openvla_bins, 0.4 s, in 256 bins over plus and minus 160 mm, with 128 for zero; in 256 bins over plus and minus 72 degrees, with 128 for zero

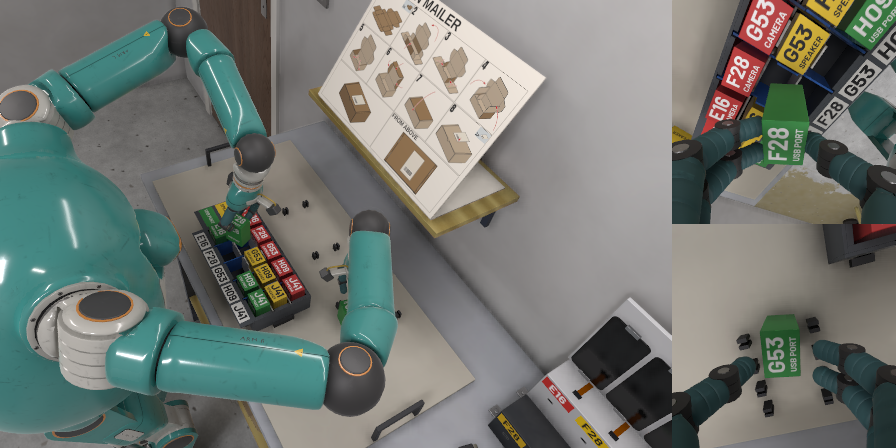R 38 160 1052, -9 64 76, -33 -74 58, 45, tips 0 -31 145, 12 30 147, -12 30 146. L -218 -9 1086, -30 51 80, -52 62 -59, 28, tips 0 23 145, 12 -22 146, -12 -22 147. Base. Camera 990, 10 -65 -76

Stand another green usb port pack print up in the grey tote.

128 128 128 128 128 128 90 128 128 128 128 128 128 128 128 128 114 140 121 124 155 160 26 128 128 128 128 128 128 128 128 128 128 128 128
